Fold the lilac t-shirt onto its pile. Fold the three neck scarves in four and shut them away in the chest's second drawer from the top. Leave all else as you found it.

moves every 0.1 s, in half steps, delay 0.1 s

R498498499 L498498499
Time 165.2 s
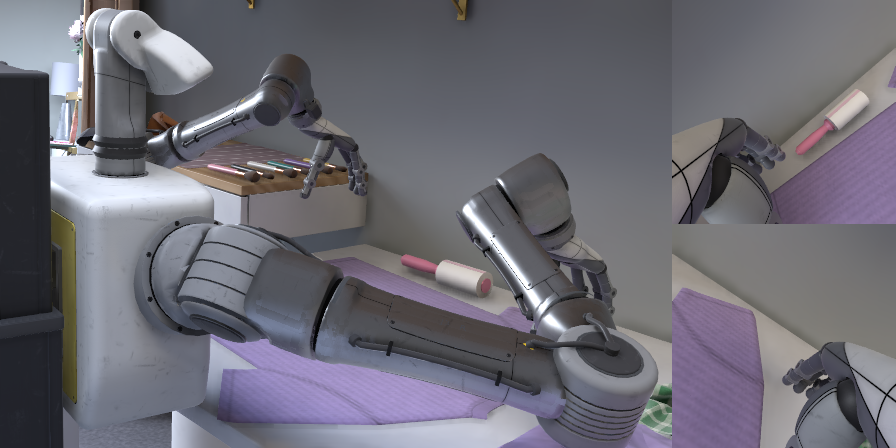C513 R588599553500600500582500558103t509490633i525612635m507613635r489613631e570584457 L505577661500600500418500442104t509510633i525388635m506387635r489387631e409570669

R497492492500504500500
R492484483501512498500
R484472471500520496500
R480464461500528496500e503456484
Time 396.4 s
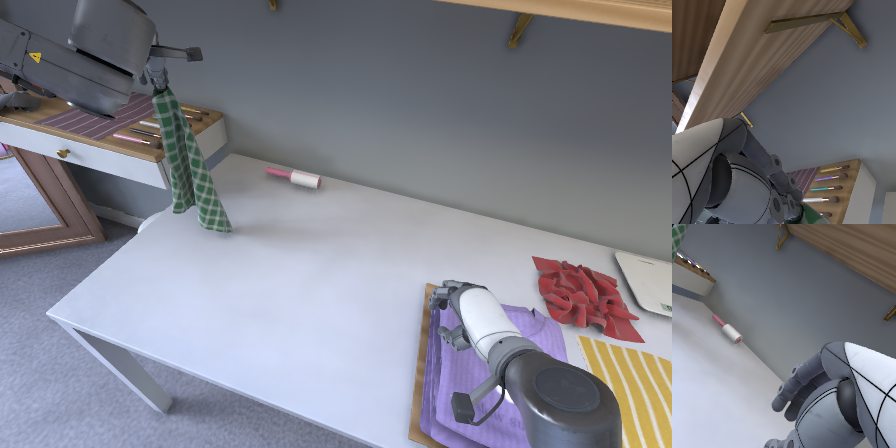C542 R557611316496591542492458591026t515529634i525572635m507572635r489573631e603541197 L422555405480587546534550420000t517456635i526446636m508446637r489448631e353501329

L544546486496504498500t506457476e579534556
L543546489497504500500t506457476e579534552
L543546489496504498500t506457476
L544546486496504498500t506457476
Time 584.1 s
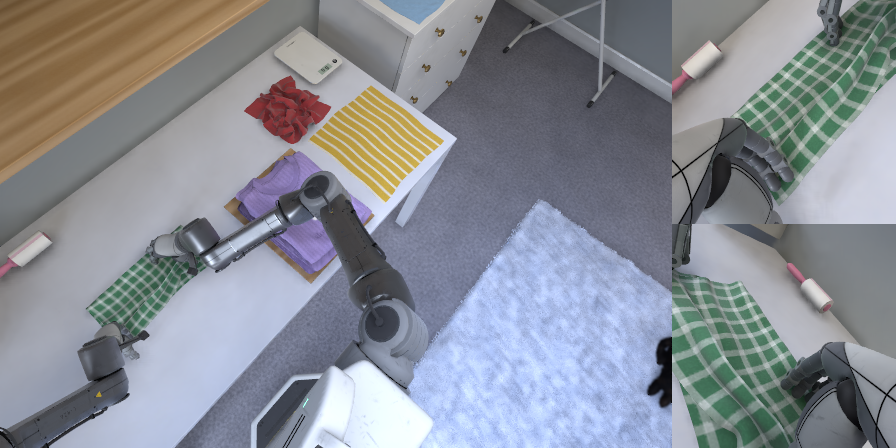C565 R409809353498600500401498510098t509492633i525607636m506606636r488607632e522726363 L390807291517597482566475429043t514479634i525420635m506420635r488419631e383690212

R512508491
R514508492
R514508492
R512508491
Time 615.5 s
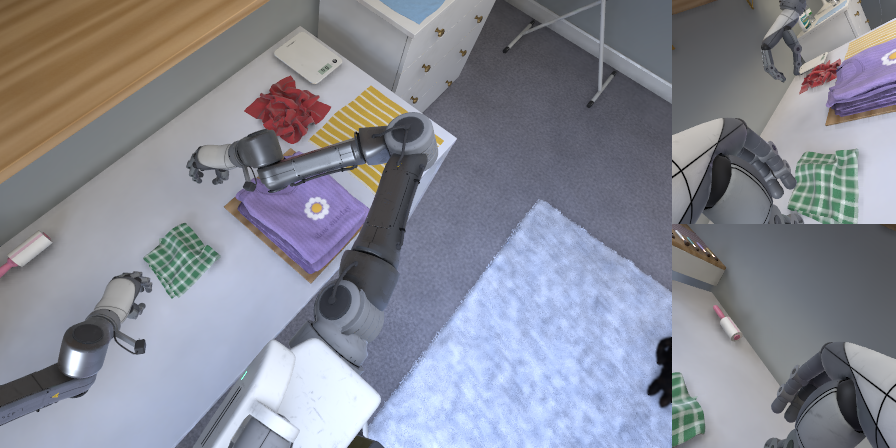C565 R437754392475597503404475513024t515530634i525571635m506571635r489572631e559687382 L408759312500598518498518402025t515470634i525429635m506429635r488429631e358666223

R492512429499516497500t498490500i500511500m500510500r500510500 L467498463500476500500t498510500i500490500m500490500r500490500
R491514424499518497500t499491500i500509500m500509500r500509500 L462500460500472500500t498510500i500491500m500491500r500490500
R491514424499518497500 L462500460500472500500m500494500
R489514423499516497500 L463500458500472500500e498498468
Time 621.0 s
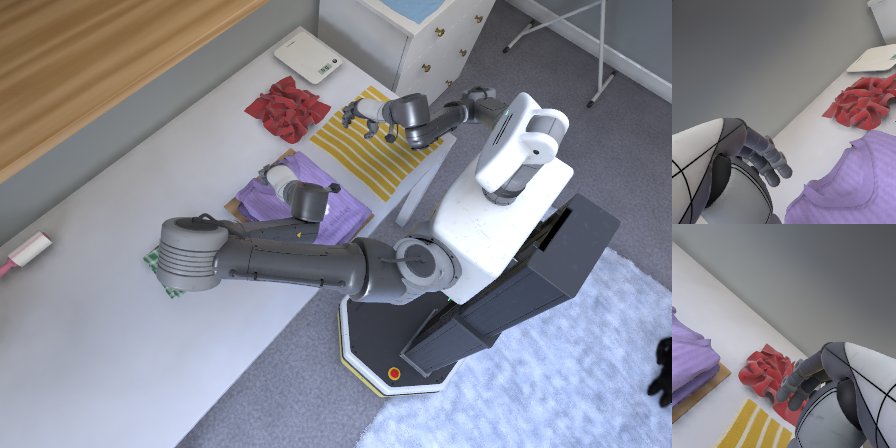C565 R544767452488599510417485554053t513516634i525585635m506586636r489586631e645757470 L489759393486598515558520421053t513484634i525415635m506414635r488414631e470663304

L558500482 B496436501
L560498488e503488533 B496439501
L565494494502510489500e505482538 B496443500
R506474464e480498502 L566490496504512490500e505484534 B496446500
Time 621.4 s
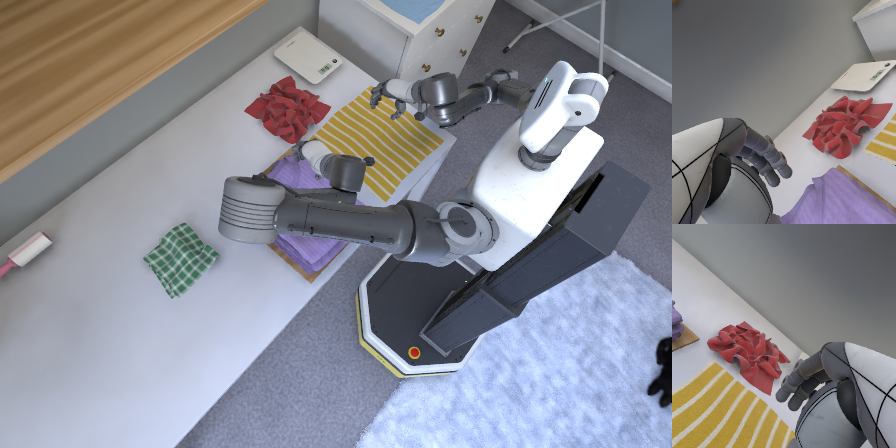C565 R564767472488599510417485554053t513516634i525585635m506586636r489586631e665757490 L509758413485598515558521422053t513484634i525415635m506414635r488414631e491662325

R504474463500490507500e478504498 L561492496e504490528 B495450500
Re479502499 L547512470493508489500 B495453500
R505474465 L553498483499508490500e502496520 B496458500
L554488496505508492500e503494530 B496462500
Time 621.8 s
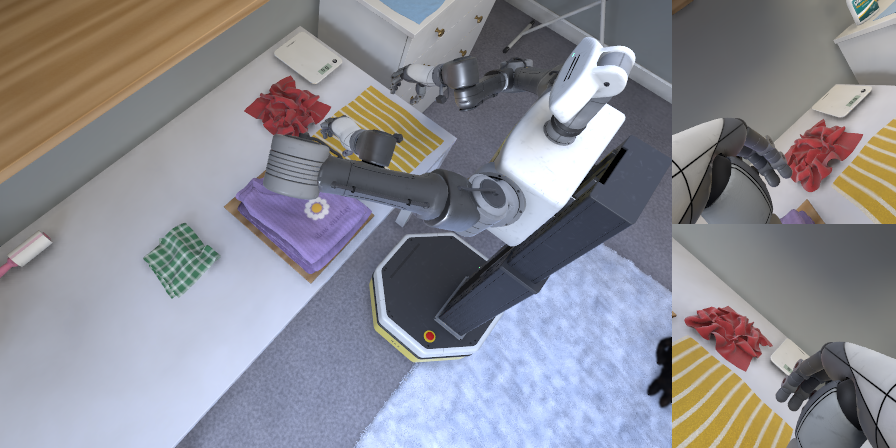C565 R580767487488599510417484554053t513516634i525585635m506586636r489586631e680759504 L528757431487598517557521420053t513484634i525415635m506414635r488414631e508659342

R504478467e482498503 L543514473494506491500e496508510 B496467501
Re483500501 L536522461e496514500 B497472501
L547494489501506494500e501496524 B497476500
L549486500e502490534 B498481500
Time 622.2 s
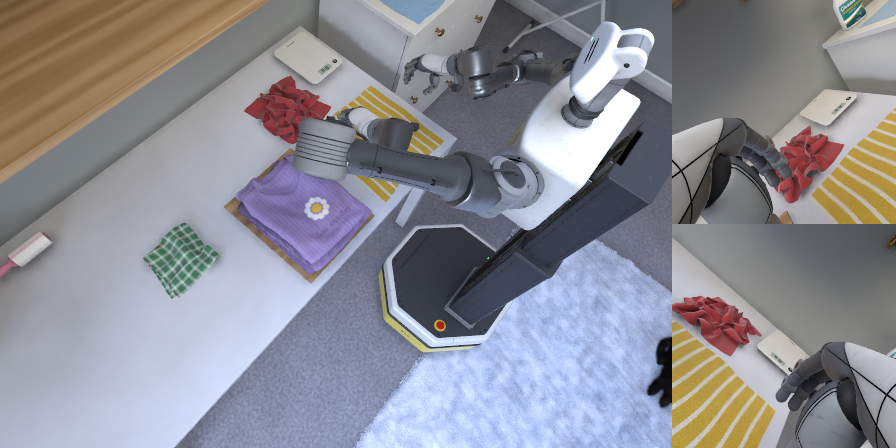C565 R591766497488599510417484553053t513516634i525585635m506586636r489586631e691760514 L539758440488598516557521420053t513484634i525415635m506414635r488414631e519660352

L550496491500508493500e503498525 B498487500
Le501502517 B499492500
hold
L542504481
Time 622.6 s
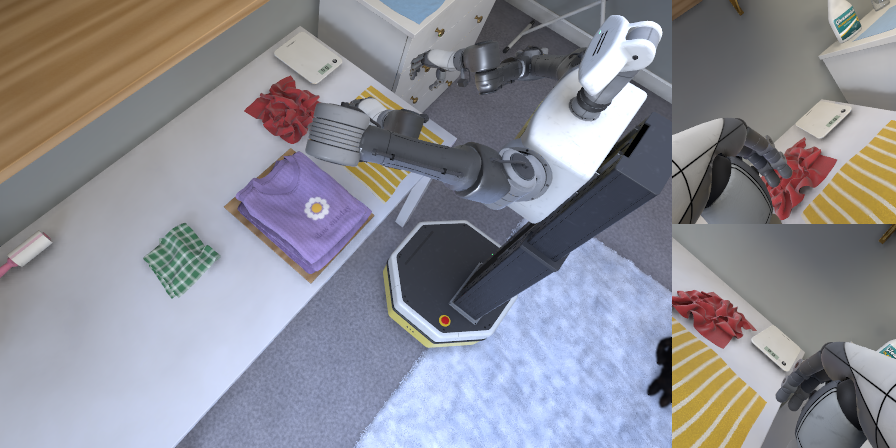C565 R596766502488599510417484553053t513516634i525585635m506586636r489586631e695760518 L545756447487597519556523421053t513484634i525415635m506414635r488414631e525658358

hold
hold
hold
R504498500499500502500 L506498499500500500500e503494521 B499500500
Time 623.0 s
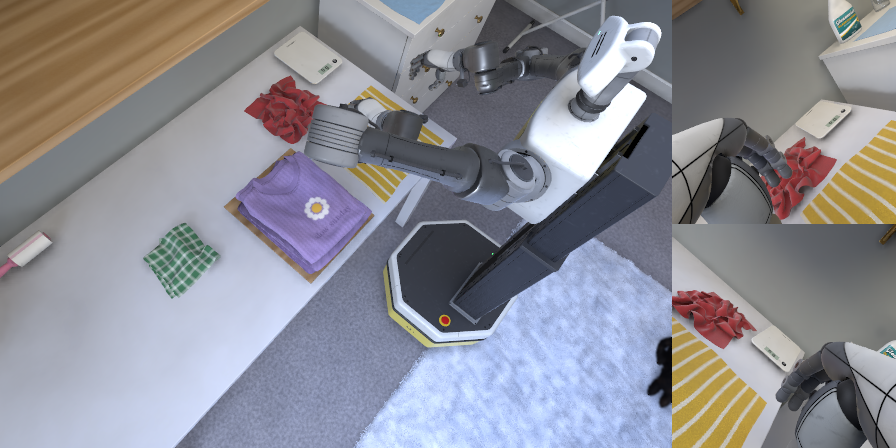C565 R595766501488599510417484553053t513516634i525585635m506586636r489586631e695760518 L544756447488597520556523421053t513484634i525415635m506414635r488414631e524658359

L504498498e503494521 B491503500
Le500500519 B477507499
R505494480502498501500 B463511498
Re477500500 L519500484 B455514498
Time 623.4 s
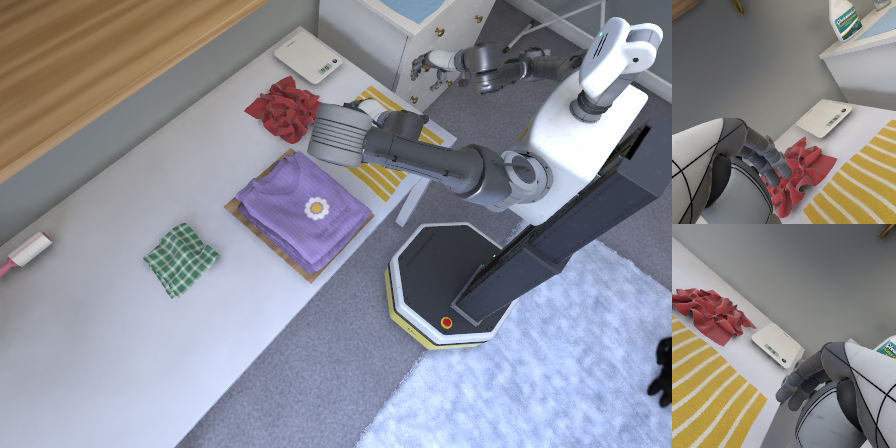C565 R598767500488599509418485555053t513516634i525585635m506586636r489586631e699760515 L545756445487597519557523421053t513484634i525415635m506414635r488414631e528656354

B453515498
Le499504525 B458513498
B470509499
B486504500
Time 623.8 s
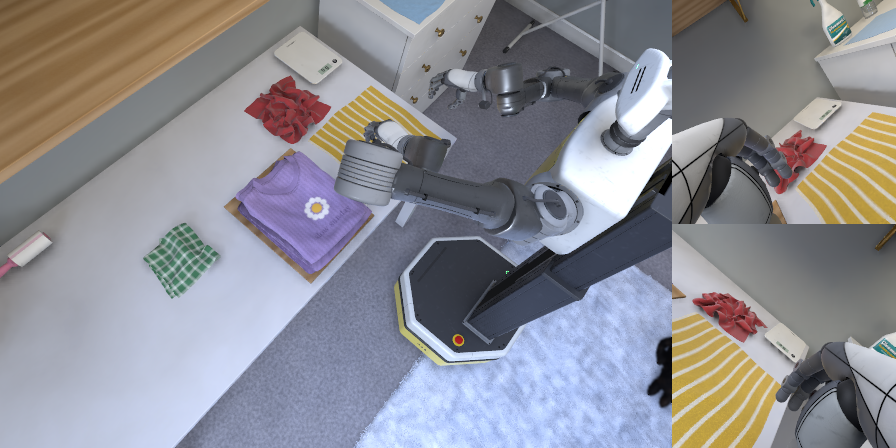C565 R611766480488599510418484555053t513516634i525585635m506586636r489586631e710761496 L558754426487597521556524421053t513484634i525415635m506414635r488414631e539656339

hold
hold
L501504498
hold
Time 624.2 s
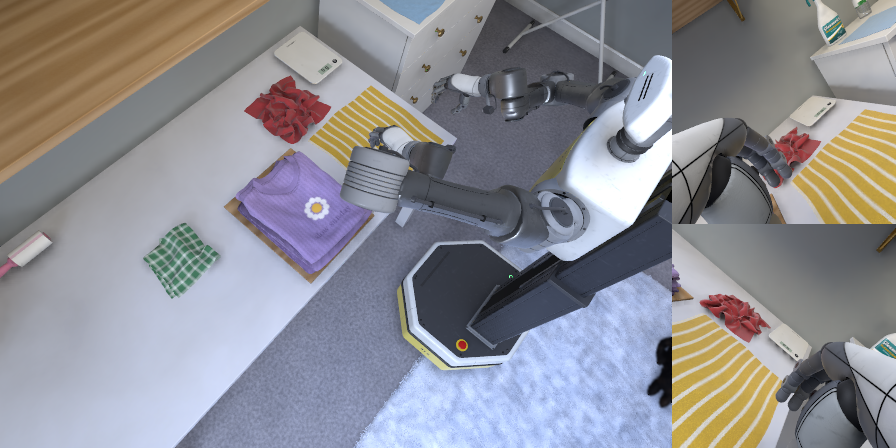C565 R611766479488599510418484554053t513516634i525585635m506586636r489586631e712761493 L560755424488597520556523420053t513484634i525415635m506414635r488414631e541656336

hold
hold
hold
hold
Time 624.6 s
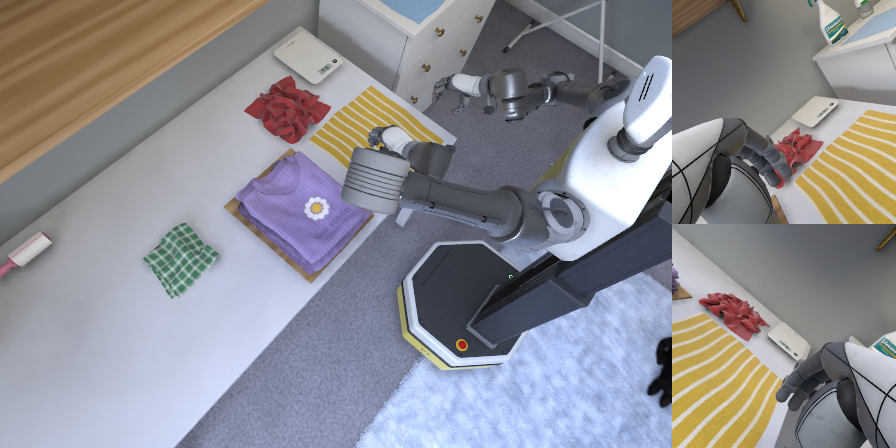C565 R612766478488599510418484555053t513516634i525585635m506586636r489586631e712761493 L560755423487597520556524420053t513484634i525415635m506414635r488414631e541656335

hold
R497506505498502499500 L499508506498498499500e495518520
R487514513 L491522518497496498500e488536528
R472532525498504496500 L477540530497494498500e485554540
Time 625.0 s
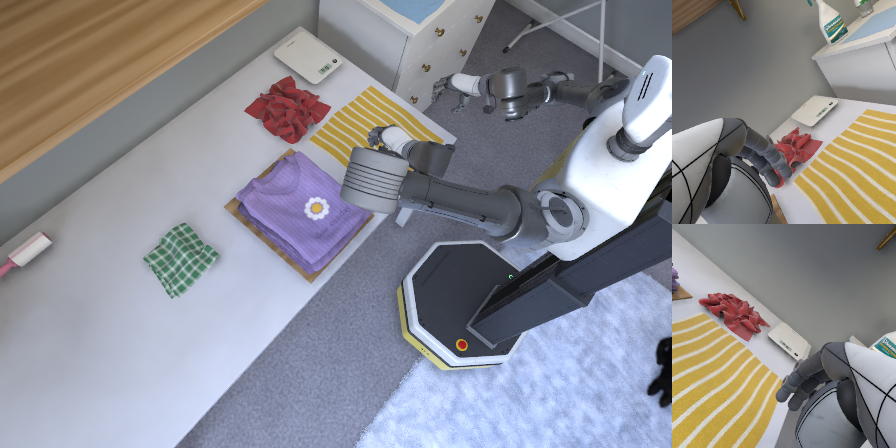C565 R612766479488599509418485555053t513516634i525585635m506586636r489586631e712761493 L560755424489597519556522420053t513484634i525415635m506414635r488414631e540657335

R464540532498506496500 L471554539493492496500e481566545
R461542532498506496500 L472556541493492496500e486566553
R462540531497504498500 L475556541493492496500e494552567
R465540530497504498500 L473556540492490497500
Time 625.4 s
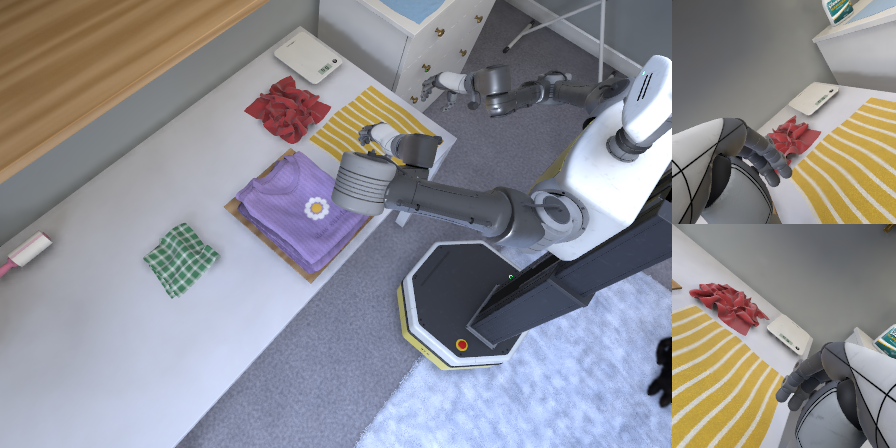C565 R604773485491599507420489558053t513516634i525585635m506586636r489586631e710761493 L554765433491599514561517423053t513484634i525415635m506414635r488414631e537668341

R464540532498506496500 L475554541492490497500
R464542532498506496500 L476556539493492496500
R466544528498504499500 L477562533495492497500
R475550522499504497500 L482568522497492498500e506560565
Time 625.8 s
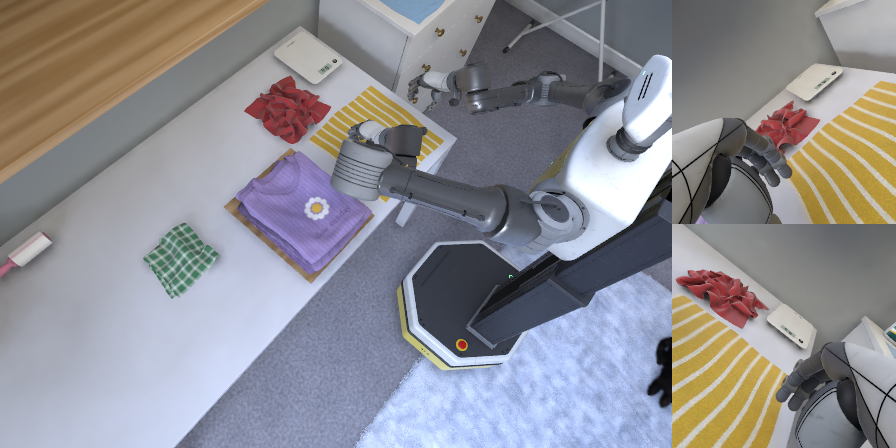C565 R596782492494600504421493562053t513516634i525585635m506586636r489586631e705761493 L548777442495600507566509426053t513484634i525415635m506414635r488414631e537674352

R482558514499506497500 L489570517497494498500e509562565
R482562510498506499500 L492572514497494498500e509568557
R484560511498506496500 L494572510495494497500
R488550509 L495560508497494498500
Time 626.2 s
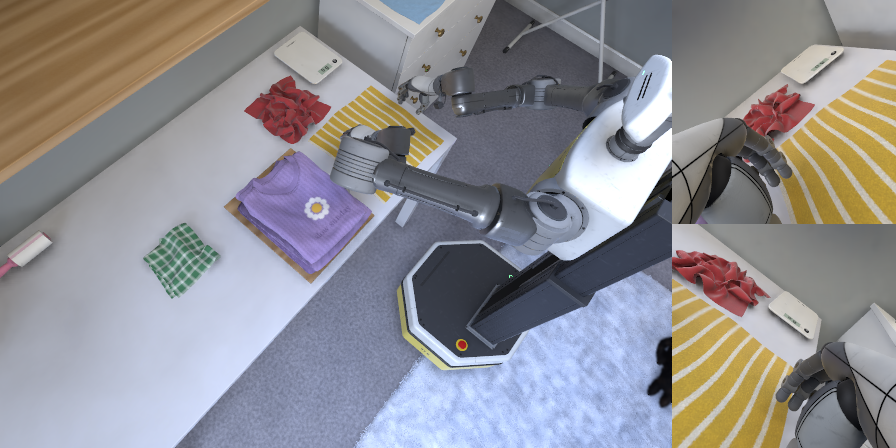C565 R590795497496600502424496565053t513516634i525585635m506586636r489586631e701765489 L545793447497600504571504430053t513484634i525415635m506414635r488414631e538687362

R492536505500502500500 L497542505498496499500
R498520499500502500500 L500524500
hold
L504504493499500502500
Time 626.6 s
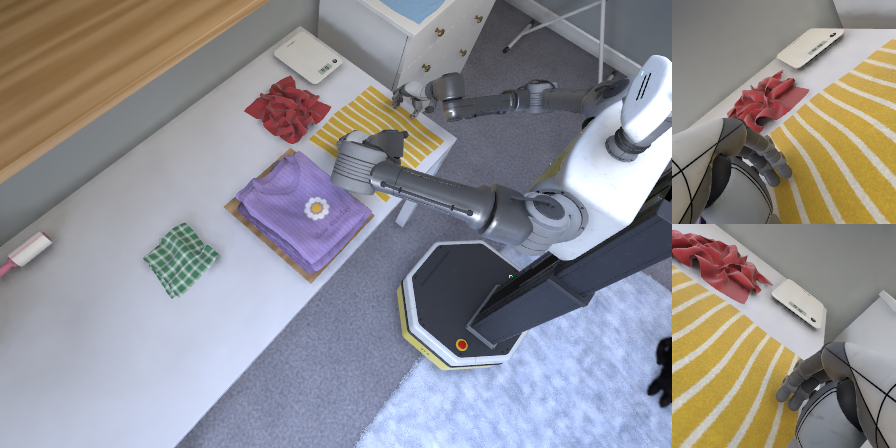C565 R588801499498600501425497567053t513516634i525585635m506586636r489586631e700766488 L544801449499600502573502431053t513484634i525415635m506414635r488414631e538691364

hold
hold
R501506498 L502510497
R501512498 L502514497
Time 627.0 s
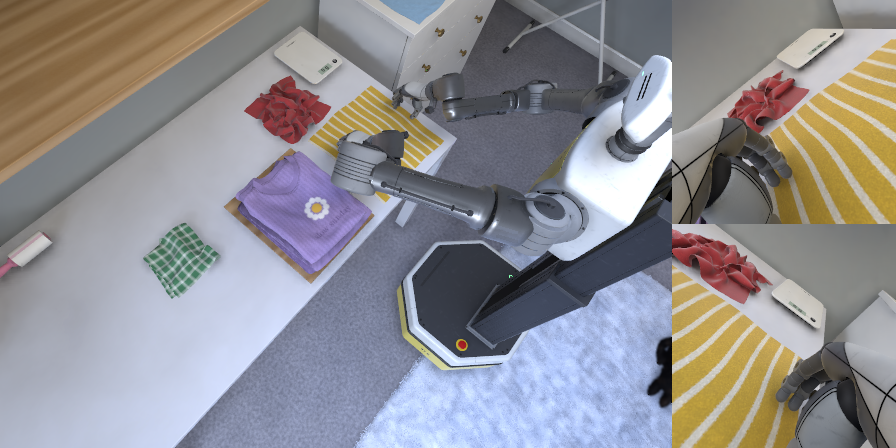C565 R588801498497600501426497567053t513516634i525585635m506586636r489586631e700766488 L544801449498600502573503431053t513484634i525415635m506414635r488414631e538691364

R502518497 L503520495
R502522497e465492499 L501524494e511532531
R502524497 L501526494
R502522497 L503524495
